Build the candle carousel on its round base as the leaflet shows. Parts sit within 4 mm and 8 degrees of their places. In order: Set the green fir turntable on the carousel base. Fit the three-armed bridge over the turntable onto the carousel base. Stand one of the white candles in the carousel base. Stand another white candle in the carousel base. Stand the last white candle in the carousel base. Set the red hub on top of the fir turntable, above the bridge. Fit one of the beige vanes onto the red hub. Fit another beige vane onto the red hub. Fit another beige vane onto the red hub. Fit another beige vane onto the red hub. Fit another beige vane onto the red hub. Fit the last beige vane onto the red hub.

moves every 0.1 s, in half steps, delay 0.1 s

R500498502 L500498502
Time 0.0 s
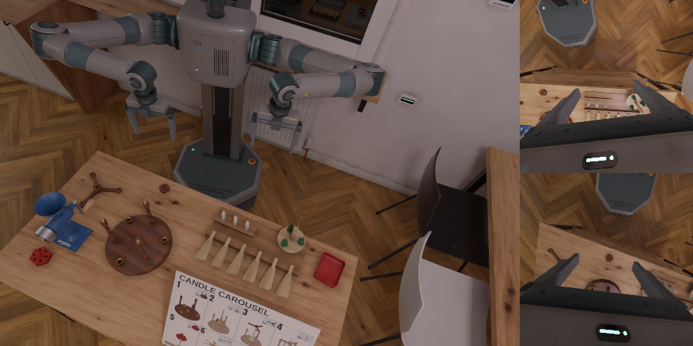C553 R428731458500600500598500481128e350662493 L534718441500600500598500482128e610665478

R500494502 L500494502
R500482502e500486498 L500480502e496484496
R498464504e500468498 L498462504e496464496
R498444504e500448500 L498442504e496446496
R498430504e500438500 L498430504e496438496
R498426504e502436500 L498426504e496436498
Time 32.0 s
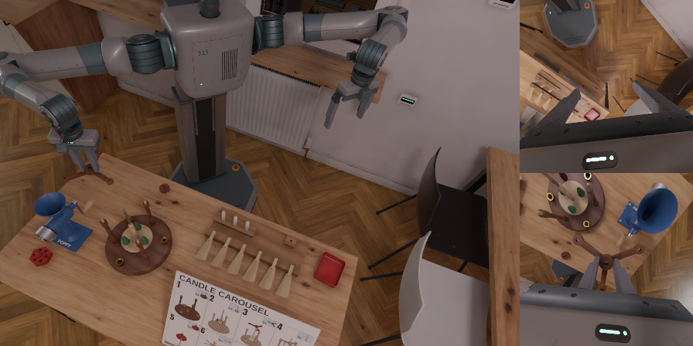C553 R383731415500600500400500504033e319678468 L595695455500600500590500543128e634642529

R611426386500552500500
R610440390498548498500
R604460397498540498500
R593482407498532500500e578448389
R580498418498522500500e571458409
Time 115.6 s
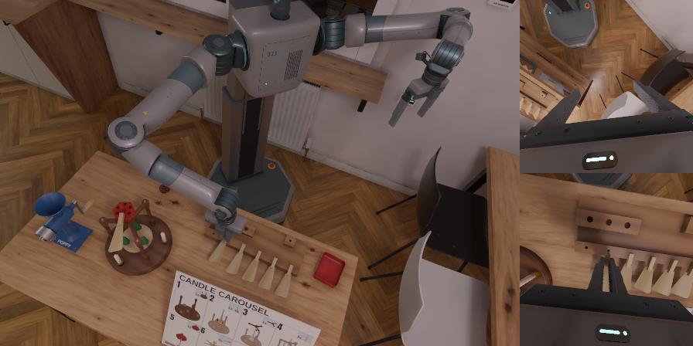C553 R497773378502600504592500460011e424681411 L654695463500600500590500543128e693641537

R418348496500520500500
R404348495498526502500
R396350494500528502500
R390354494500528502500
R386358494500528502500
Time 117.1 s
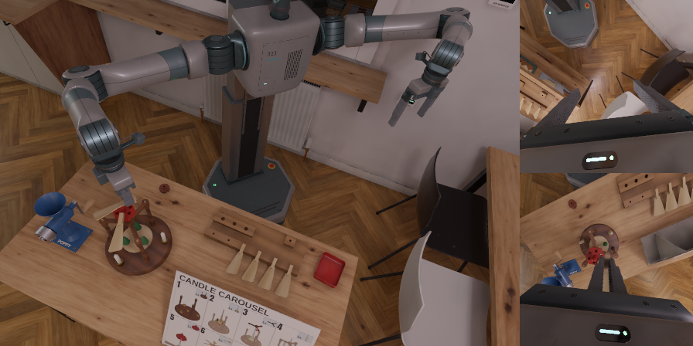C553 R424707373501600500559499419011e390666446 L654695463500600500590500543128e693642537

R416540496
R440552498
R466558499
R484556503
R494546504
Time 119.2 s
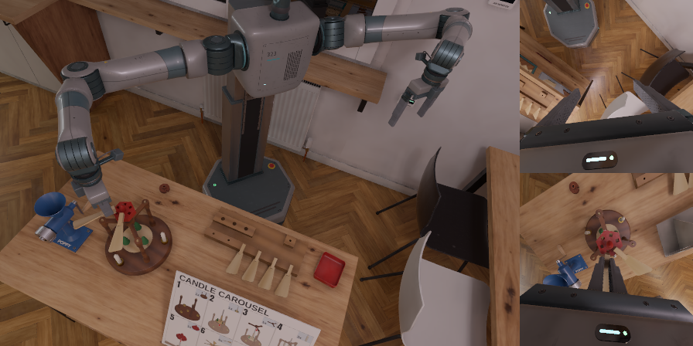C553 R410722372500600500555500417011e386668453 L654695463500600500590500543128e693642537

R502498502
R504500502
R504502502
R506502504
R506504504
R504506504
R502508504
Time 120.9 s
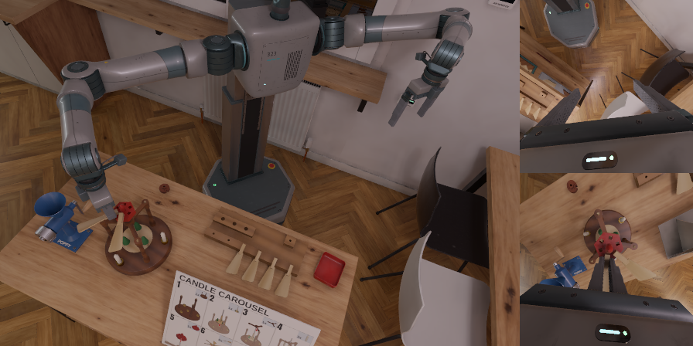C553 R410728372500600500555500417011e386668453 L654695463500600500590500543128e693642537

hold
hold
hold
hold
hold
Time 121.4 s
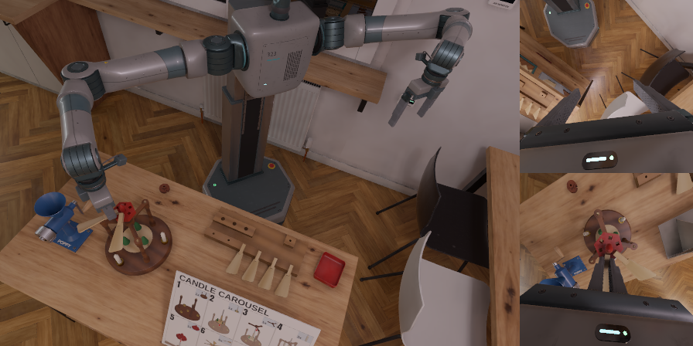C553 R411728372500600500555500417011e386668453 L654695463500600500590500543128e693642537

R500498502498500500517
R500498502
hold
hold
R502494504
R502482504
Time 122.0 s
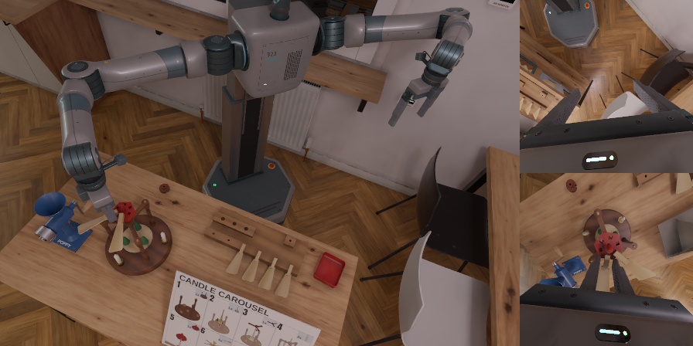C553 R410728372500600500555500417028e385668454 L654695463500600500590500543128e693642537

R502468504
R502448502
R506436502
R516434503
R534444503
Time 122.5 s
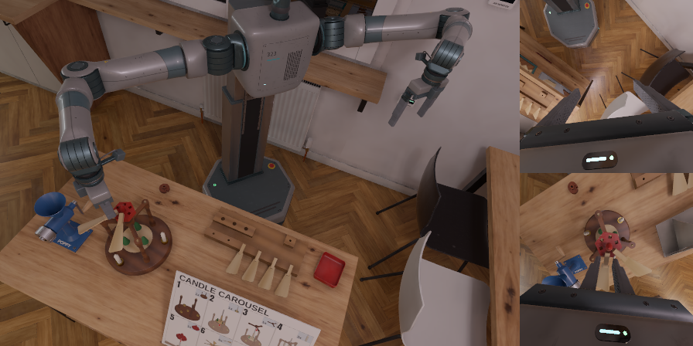C553 R411722372500600499555499417028e386668453 L654695463500600500590500543128e693642537

R564460503502496500500
R594478503502494500500
R626500503502486500500
R648522503500482498500
R662544504500476498500
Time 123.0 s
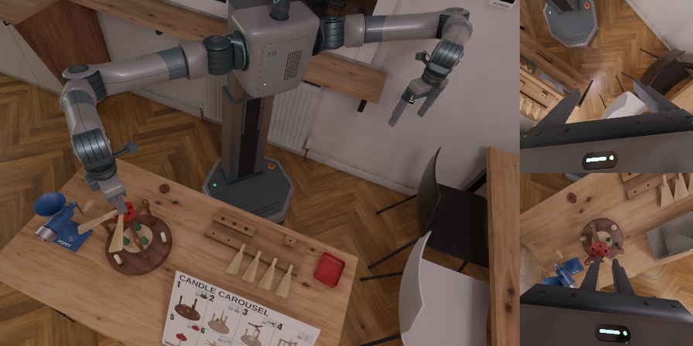C553 R423715372500600500558500418028e389667447 L654695463500600500590500543128e693642537

R668560504502472496500
R668572506502470496500e558506422
R664580504502470496500e564508417
R662584504502470498500e570510417 Le500498500
R660588504502470498500e579516414
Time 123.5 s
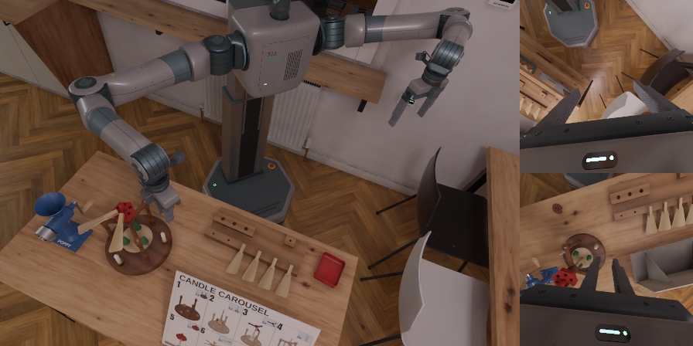C553 R455726372501600501571500430028e398668434 L654695463500600500590500543128e693641537

R658592506502468496500e589524412
R656594504502468496500e597528413
R654600505502470496500
R648604505500470498500
R640608504500474498500
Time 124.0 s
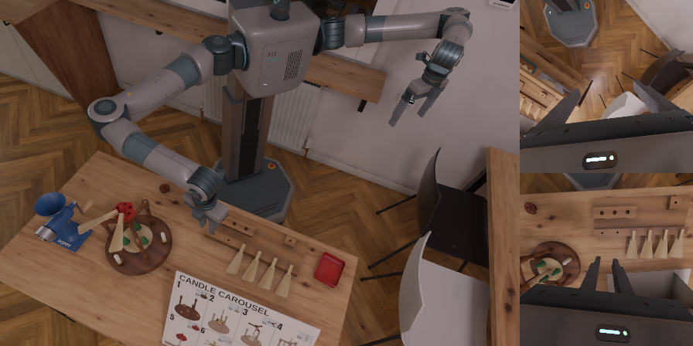C553 R486744371501600503584501446028e414672417 L654695463500600500590500543128e693641537

R626608503500476498500
R604606504500482498500
R580598504
R550586504498494498500
R526572502
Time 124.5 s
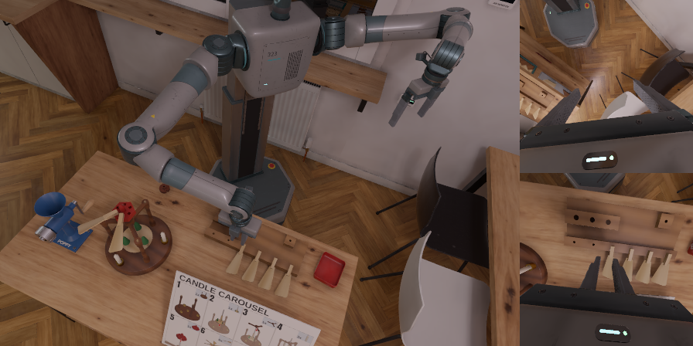C553 R510766371501600505591501460028e434682405 L655695463500600500590500543128e693641537

R510552503
R504536500
R500520502
R500510500
hold
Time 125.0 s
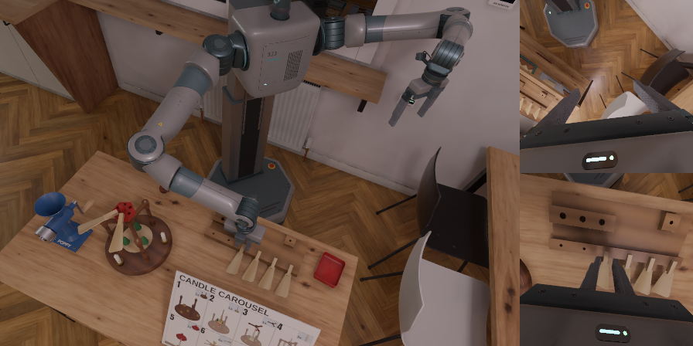C553 R513777372502600504592500461028e438687404 L654695463500600500590500543128e693641537

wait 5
R498498502
hold
hold
hold
R498508502
R496516504500502500500e508504497
R496530504e510508497
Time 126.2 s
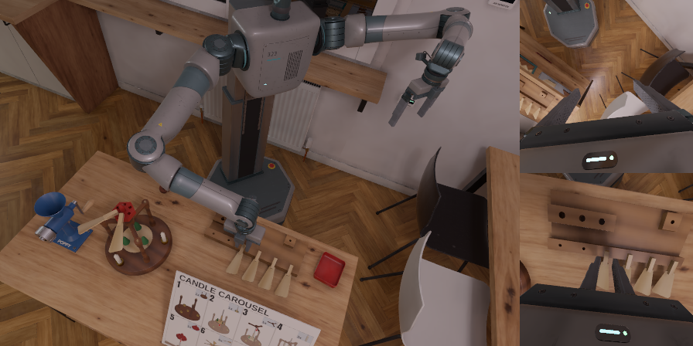C553 R513777371502600504592500461028e437688404 L654695463500600500590500543128e693641537

R496538504
R498538504
R498530504
R498518502
hold
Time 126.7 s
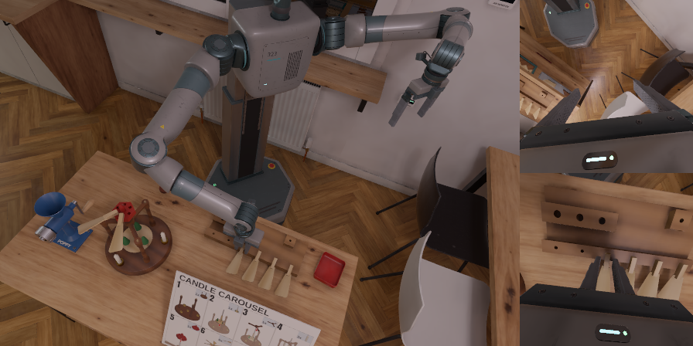C553 R513784372502600504592500460028e438690404 L654695463500600500590500543128e693641537

hold
R500498502
hold
hold
R500498502500500500480
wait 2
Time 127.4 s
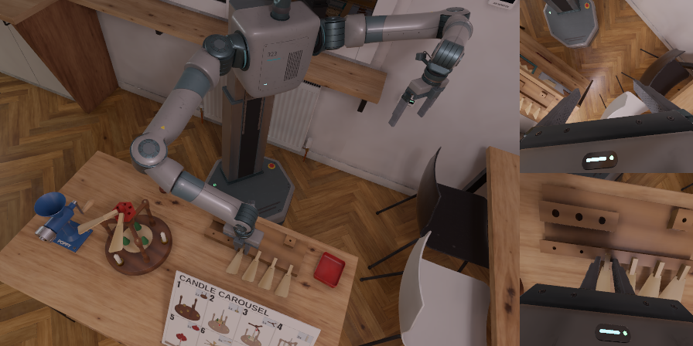C553 R513785372502600504592500460027e439690404 L654695463500600500590500543128e693641537

hold
R498492502
R498482502500500500496
R498462502
R494438502
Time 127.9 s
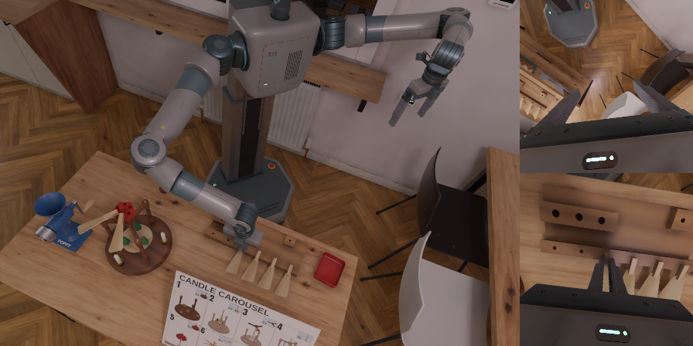C553 R513784372502600504592500460011e438690404 L654695463500600500590500543128e693641537

R482410503500506500500
R462386505500512500500
R439370508500526500500
R417362510500540500500
R401360511500554502500
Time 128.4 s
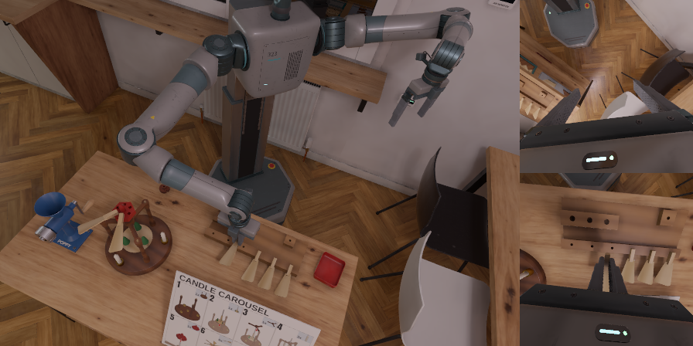C553 R507765372502600503588500453011e432682406 L655695463500600500590500543128e693641537

R391362512500564502500
R383366513500570502500
R377370513500572502500
R373376515500574502500
R367380514500574502500
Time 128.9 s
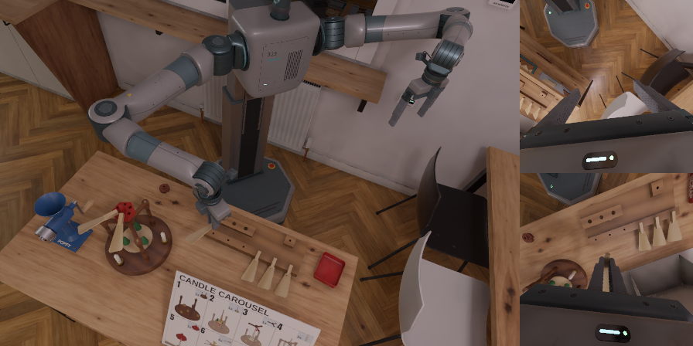C553 R487741374503600502563499423011e413672418 L654695463500600500590500543128e693641537

R362388516500574502500
R356396515500574504500
R350406515500574504500
R344416517500574504500
R338428518500574504500
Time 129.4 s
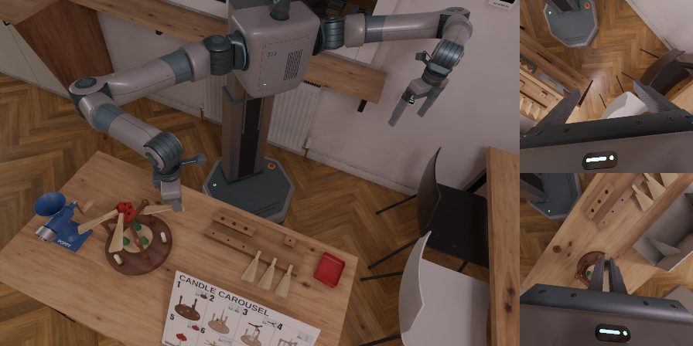C553 R457718377502600500513500401011e397667434 L654695463500600500590500543128e693641537

R332442520502572502500
R334458518502568502500
R340474518502558502500
R358492516500546504500e468510560
R379508515500534504500e474514550 Le500504496
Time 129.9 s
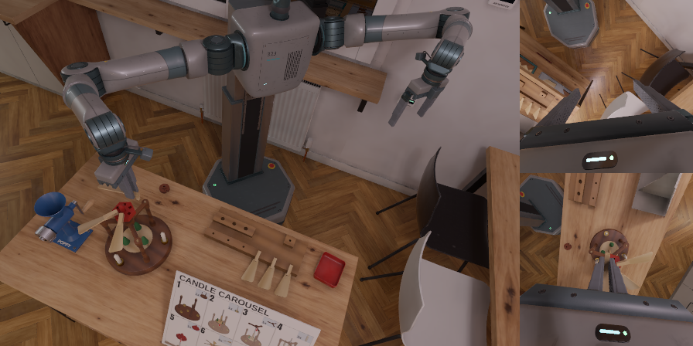C553 R425709380502600500468501405011e387667451 L654695463500600500590500543128e693641537

R407526511500522504500
R433540509500514502500
R457552507
R478554504
R492548503
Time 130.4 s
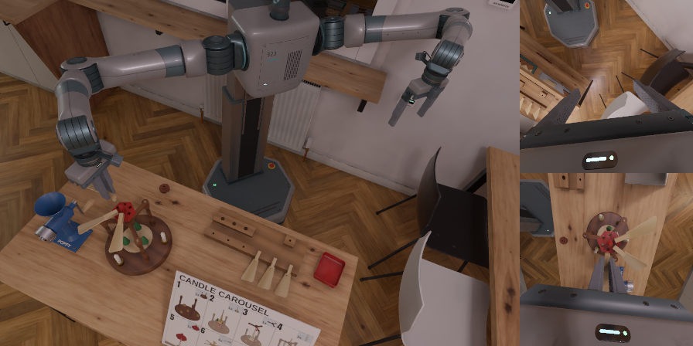C553 R409715382500600500455500411011e383669459 L654695463500600500590500543128e693642537

R498538504
R500524504
R502514504
hold
hold
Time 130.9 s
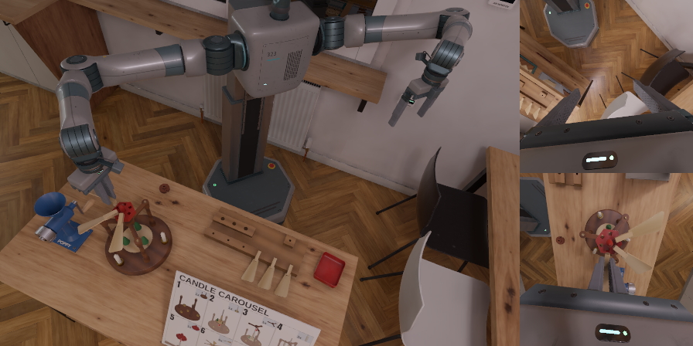C553 R408722382500600500455500411011e382669462 L654695463500600500590500543128e693642537

R502498502
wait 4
R502496504
hold
hold
hold
R502498502
R504500500
R506500498
R508502497
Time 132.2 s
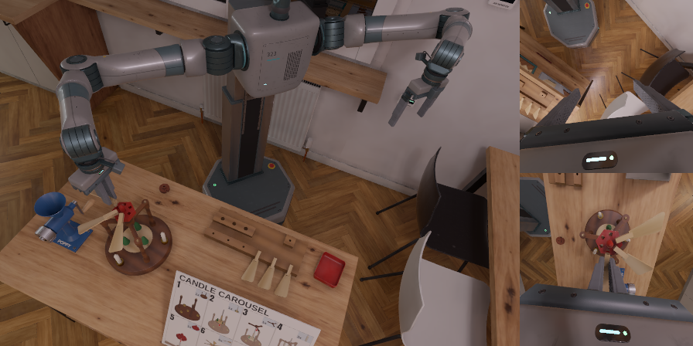C553 R409722382500600500455500411011e382669462 L654695463500600500590500543128e693642537

R508502497
R506506498
R504508500
R502510502
R502510504
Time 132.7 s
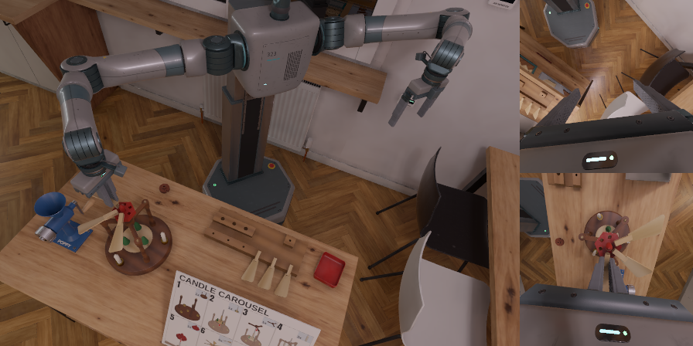C553 R410724381500600500455500411011e382669461 L654695463500600500590500543128e693642537

R500510504
R500512504
R500512502
R502512502
R502512502
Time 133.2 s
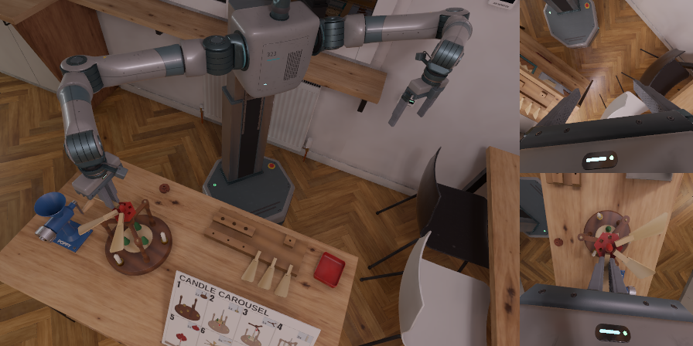C553 R410727381500600500455500411011e382669461 L654695463500600500590500543128e693642537

R502510504
hold
R500498502
hold
hold
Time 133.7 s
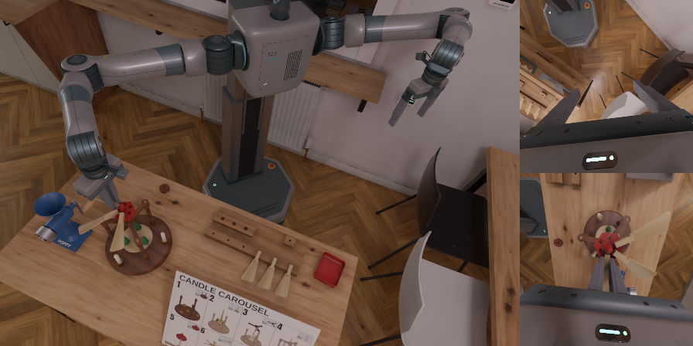C553 R410728381500600500455500411011e382669461 L654695463500600500590500543128e693642537

hold
hold
hold
R502498504500500500517
hold
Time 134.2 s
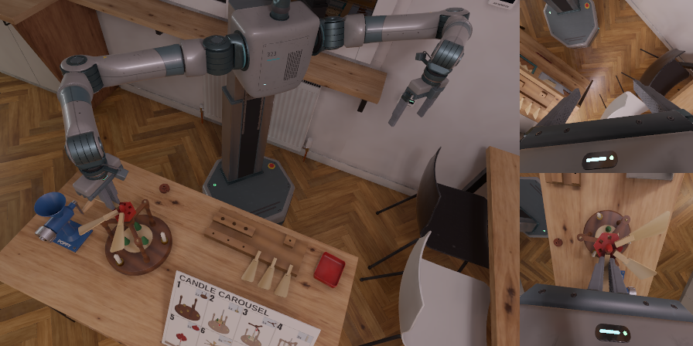C553 R410728381500600500455500411011e382669461 L654695463500600500590500543128e693642537

hold
hold
R500494502
R500484502
R500470502
R502450502
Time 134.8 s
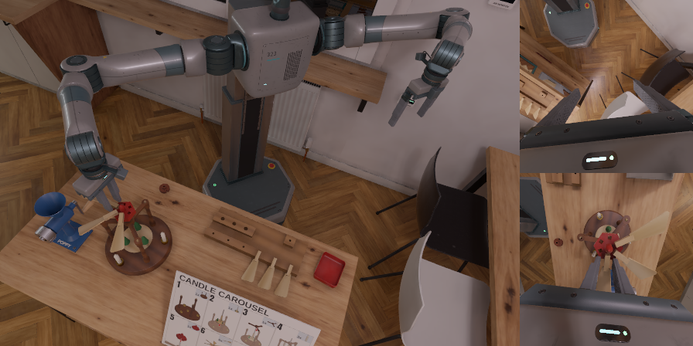C553 R410727381500600500455500411028e382669461 L654695463500600500590500543128e693642537

R504438502
R514436501
R530444500500496500500
R560460496500492500500
R591476493500484500500
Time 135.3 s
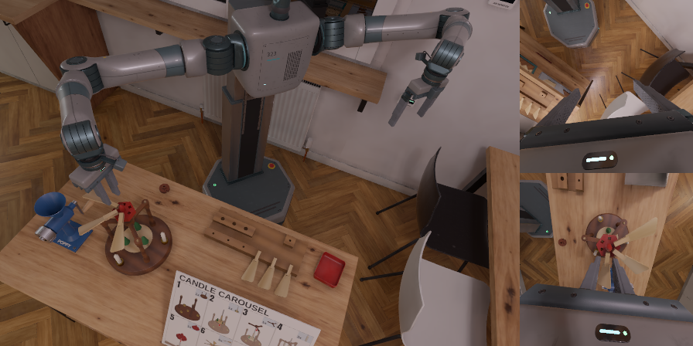C553 R412716381500600500456500410028e383668459 L654695463500600500590500543128e693642537

R625496487500472500500
R650514485500456500500
R664534482498442498500
R670548482498432498500
R670558482500428496500
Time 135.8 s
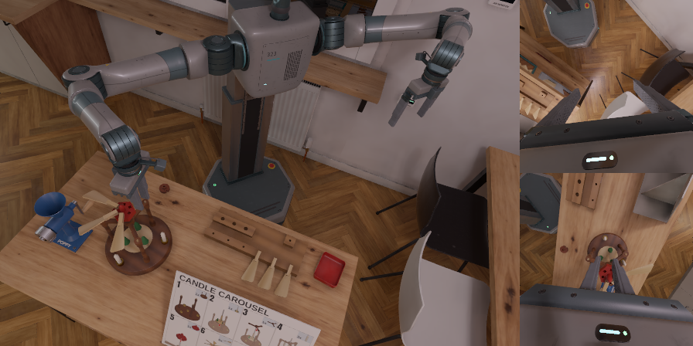C553 R438718377500600500479500402028e389667447 L654695463500600500590500543128e693642537

R670564484500424496500e571504403 Le500502498
R668570484500424496500e577506401
R666574484500424496500e588510400
R664576484500424496500e595518403
R664580484500424496500e603524403
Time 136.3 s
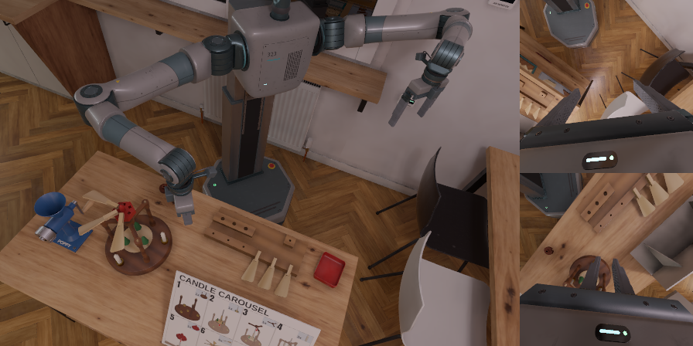C553 R471731373502600501530500405028e402668429 L654695463500600500590500543128e693642537

R662582484500424496500e615528404
R660584484500424496500
R657588486500424496500
R654592485500426498500
R645596487500434498500
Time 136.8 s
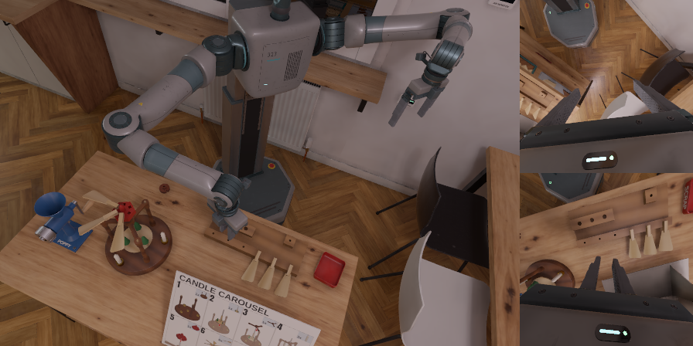C553 R502748369502600503573500432028e424674410 L654695463500600500590500543128e693642537

R633598488500444498500
R609598490500460498500
R585594492500474498500
R552584496498486498500
R530570498
